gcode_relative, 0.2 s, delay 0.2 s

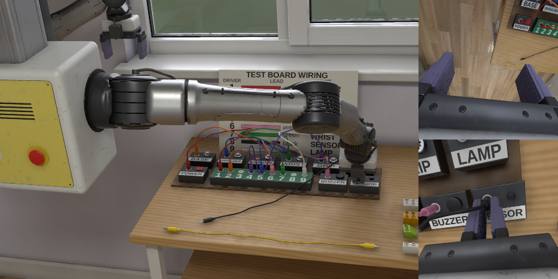R 494 -653 54, 45 1 -89, 1 -100 0, 11. L 507 -8 399, 0 0 -100, 0 -100 0, 94. Base. Camera -1072 -758 974, 85 28 -45, 27 -96 -9

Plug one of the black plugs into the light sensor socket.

T1 G91 G1 X1.7 Y-1.0 Z3.0 A0.0 B0.0 C0.0 S25.8
